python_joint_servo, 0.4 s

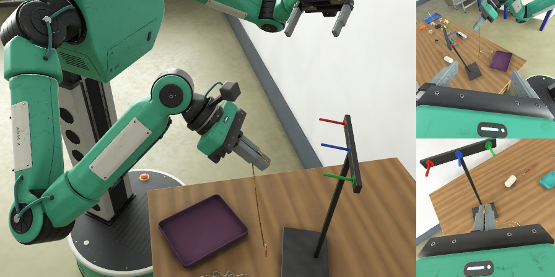R joints 36 40 -18 124 -144 86 28, 632 -276 1131, 79 14 -59, 17 -98 -1, 1. L joints 62 29 -31 96 -77 85 -55, 607 74 1238, -4 -87 -50, -93 21 -30, 110. Torso joints 695. Camera 773 -761 1621, -35 67 -66, 89 46 0
right.servo_j([0.620, 0.706, -0.318, 2.168, -2.510, 1.499, 0.492])
right.gripper.move(0.001)
left.servo_j([1.081, 0.498, -0.549, 1.667, -1.338, 1.489, -0.964])
left.gripper.move(0.110)
torso.move(0.695)

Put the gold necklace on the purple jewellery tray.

right.servo_j([0.764, 0.699, -0.510, 2.259, -2.406, 1.801, 0.733])
right.gripper.move(0.000)
